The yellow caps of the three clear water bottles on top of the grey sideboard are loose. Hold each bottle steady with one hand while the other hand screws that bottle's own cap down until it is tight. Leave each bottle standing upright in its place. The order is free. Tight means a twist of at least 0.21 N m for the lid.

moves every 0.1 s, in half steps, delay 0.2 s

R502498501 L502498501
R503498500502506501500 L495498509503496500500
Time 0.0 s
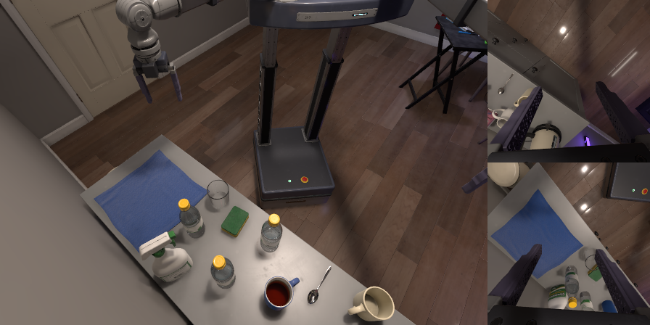C554 R435628401500600500600500508080e453565418 L632628320500600500600500508080e630565345

R507498495504514501500 L486498524509488502500
R512498491508524499500 L475496541516480502500
R516496490511532499500 L464496553520474503500
R520496488514536498500 L454494558522472505500
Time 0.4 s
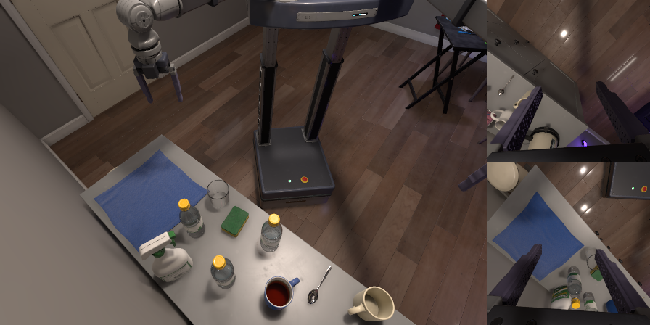C554 R435628400500600501600500503080e453565417 L631628322500600503599500511080e629565345

R525496484514538498500 L449492559521472506500
R529494482512538497500 L443488557522470507500
R534494483514538496500 L439486554521470509500
R538492481512538494500 L436484549523470510500
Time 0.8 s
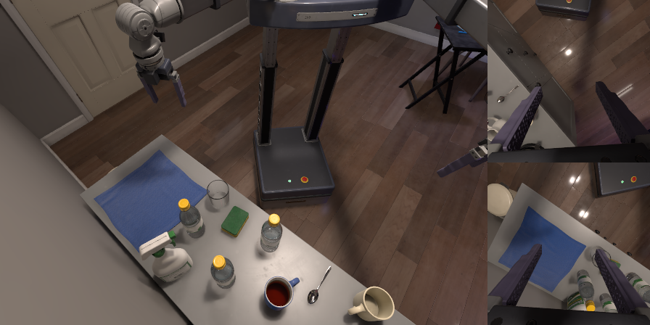C554 R439628397502599510598500479080e454565410 L622627333495599516595500530080e624565348

R539492480512536494500 L431482545521470512500
R541492477512536494500 L428480540520470513500
R545490472512536491500 L426480539520470513500
R548490469510538490500 L423478533519472515500
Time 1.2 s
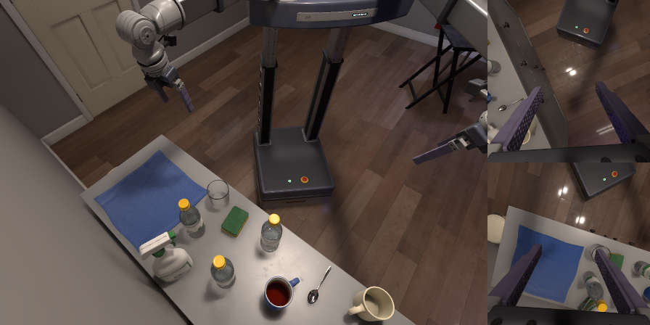C554 R446627393509598518588500453080e456565402 L608624343484594529587500550080e618565350

R550488466510538490500 L418474530518472516500
R551486464510536490500 L417472524518470516500
R553486458510536487472 L417470518516470518500
R554486454508538486500 L416470513515470520500
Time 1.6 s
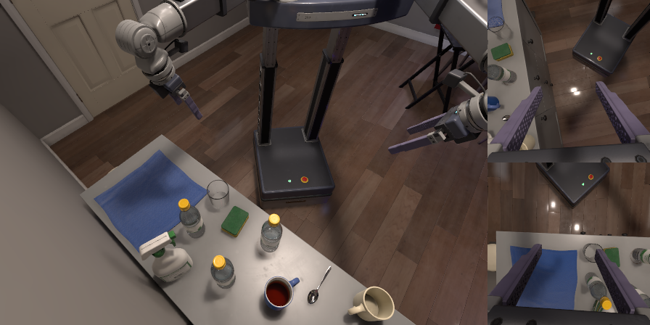C554 R456625387520595522573500431080e458565394 L591620350468588536574500567080e613565353

R554484451508538486500 L415468507514470518500
R556482448508536486500 L415466502512470520500
R559480445507534485500 L413462497512470520500
R560478440506534482500 L415460492513468523500
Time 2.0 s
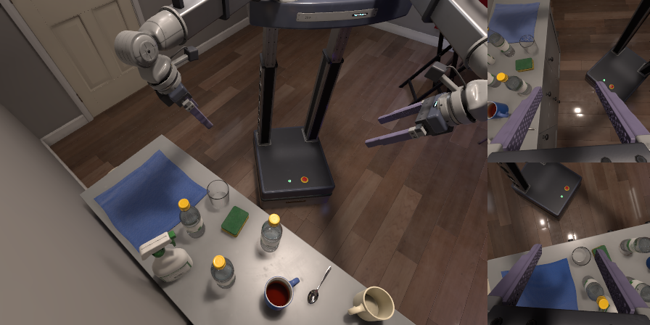C554 R466623377534592521552500415080e459565385 L574615352450579536558500581080e607565355

R560474437506534479500 L416458484510468523500
R559470435506534477500 L419456480509468525500
R559466435505532474500 L420456475507468523500
R559460435505528471500 L425454472506468525500
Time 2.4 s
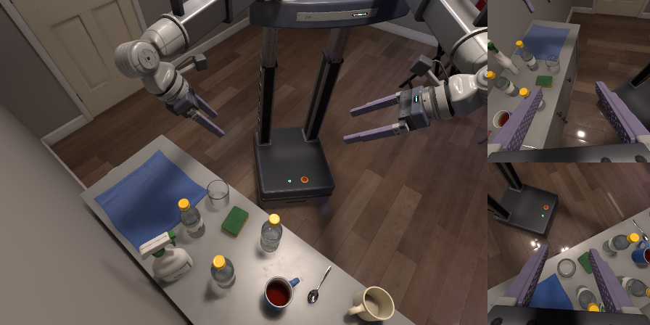C554 R480618363552584515527500404056e461565377 L553606350430565528536500593080e601565357

R561454436504524470500 L429452467506468525500
R557446438502522466500 L436452462503470525500
R553440440501520463500 L441452459501470524500
R546436442498516463500 L447452458500470523500
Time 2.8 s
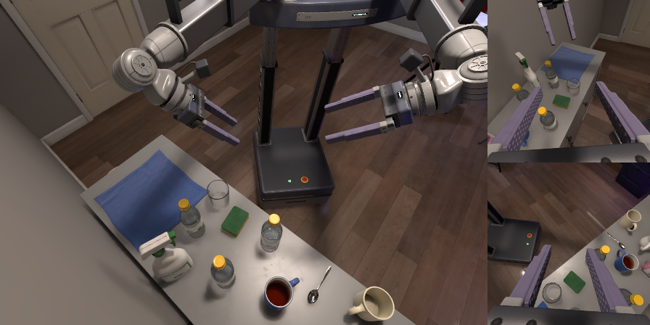C554 R492610349570572506508500400052e461565369 L538597343415551513515499599080e596565360

R545430443498514463500 L449450458499470524500
R539426444498514460500 L456450455499470524500
R535422443498514460500 L463450453497470523500
R527420443497514462500 L468450454495470522500
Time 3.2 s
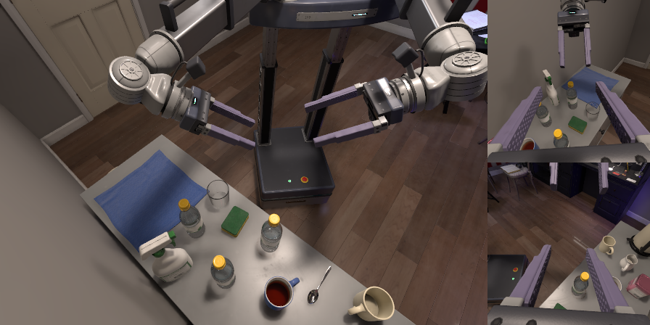C554 R500599338584554498498500400052e460565362 L528590335408539497496500600080e590565362

R522418443495512461500 L473450453495470522500
R514422450494510465500 L479454458495474519500
R509436459495510471500 L486462466495480516500
R504456475496508482500 L493474479496486512500
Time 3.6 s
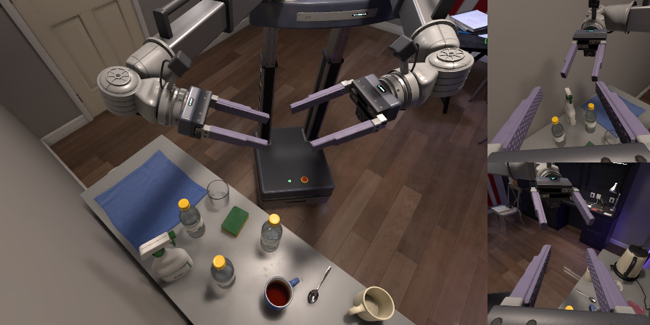C554 R506582325596526489488500401052e459565355 L520579324406522474473500596080e585565365

R503476490497504490500 L501484493
hold
L503496502
hold
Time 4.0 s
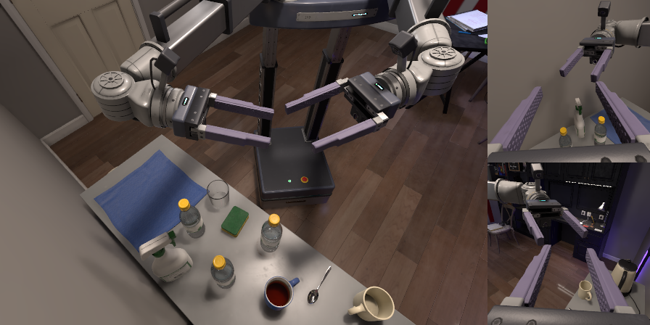C554 R507575320598515484484500401052e458565352 L518575320407515466465500594080e582565366

hold
hold
hold
R505496504 L503496502
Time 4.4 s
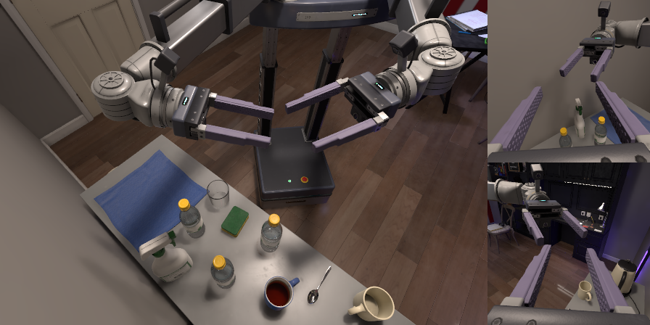C554 R507575320598515484484500401052e458565352 L518575320407515466465500594080e582565366

hold
hold
L502498504
hold
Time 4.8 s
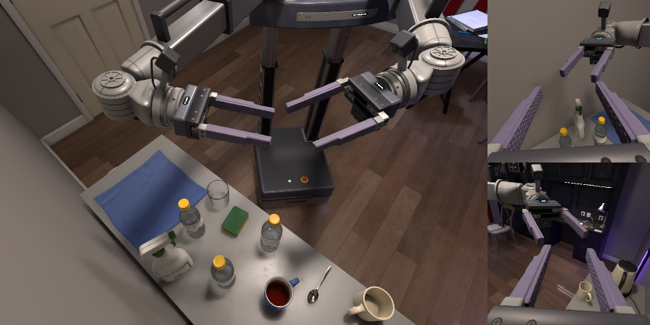C554 R507575320598515484484500401052e458565353 L518575320407515466465500594080e583565366

hold
R502502504 L503502502
R500510503e500512500 L503510502e500512500
R502518501e498522499 L502518501e500522500
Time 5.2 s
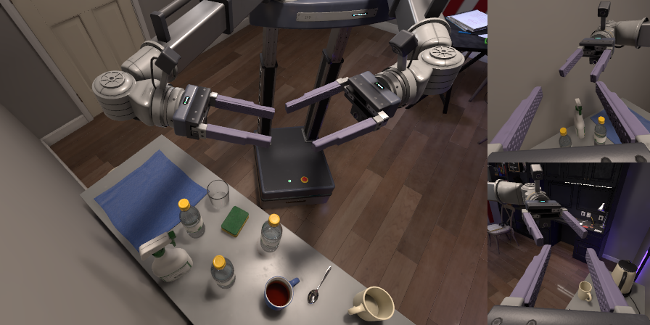C554 R507575320598515484484500401052e458565353 L518575320407515466465500594080e582565366

R502526501e500530497 L502526501e500530500
R503534502e500536500 L502534501e500536500
R503540502e500542500 L503540502e500542500
R502548501e501544498 L503548502e500544500
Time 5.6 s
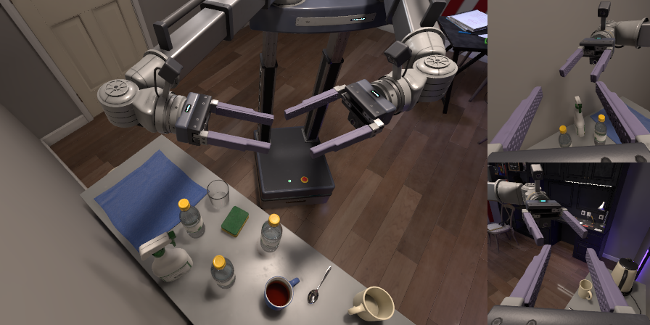C554 R507580320598515484484500401052e458569353 L518580320407515466465500594080e582569366

R502554501e501546498 L502554501e500546500
R502556501e501546498 L502556501e498546499
R503554502e501546498 L502554501e500546500
R503548502e500546500 L503548502e500546500
